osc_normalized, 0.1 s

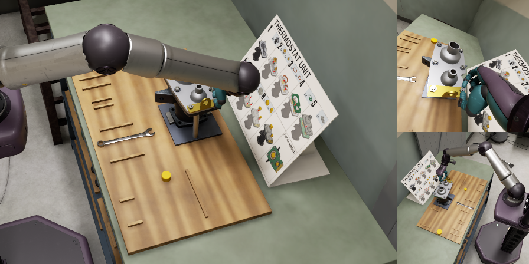R 651 -46 981, -17 8 -98, 36 93 1, 2, tips 16 35 106, 19 59 108, 6 45 63, -11 44 56, -22 42 51. Base. Camera 175 -1045 2104, 26 61 -75, 94 -35 5

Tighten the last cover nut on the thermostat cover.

[0.000, 0.000, 0.000, 0.002, -0.001, 0.019, 1.00, -0.011, -0.062, 0.045, -0.013, 0.055, 0.050, 0.000, 0.000, 0.000, 0.000, 0.000, 0.000, 0.000, 0.000, 0.000, 0.000, 0.000, 0.000]
